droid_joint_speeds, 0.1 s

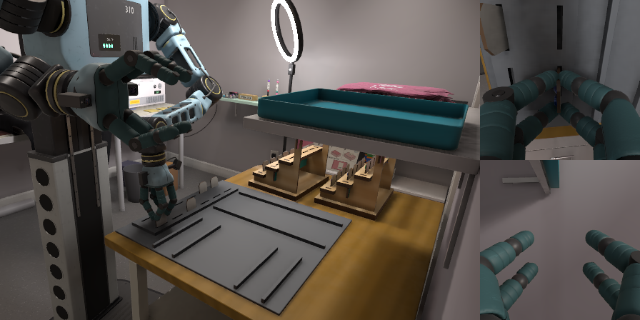R joints 53 96 -80 119 -64 -30 147, 552 -390 403, 99 14 -1, 1 0 100, 48, tips 18 -32 131, 19 32 131, -19 32 131, -19 -32 131. L joints 41 4 -95 89 -146 82 81, 294 -81 50, 12 -2 -99, 98 -18 12, 0, tips 19 5 131, 19 -9 130, -19 -8 131, -19 6 131. Torso joints 807. Base. Camera 785 -735 470, -36 88 -31, 92 40 5

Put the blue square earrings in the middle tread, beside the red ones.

[0.00, 0.00, 0.00, 0.00, 0.01, 0.00, -0.01, 0.57, 0.000, 0.000, 0.000, 0.000, 0.000, 0.000, 0.000, 0.000, 0.000, 0.000, 0.000, 0.000, 0.19, 0.27, 0.24, 0.56, 0.29, 0.34, -0.04, 1.00, 0.000, 0.000, 0.000, 0.000, 0.000, 0.000, 0.000, 0.000, 0.000, 0.000, 0.000, 0.000, 0.000, 0.000, 0.000, 0.00]
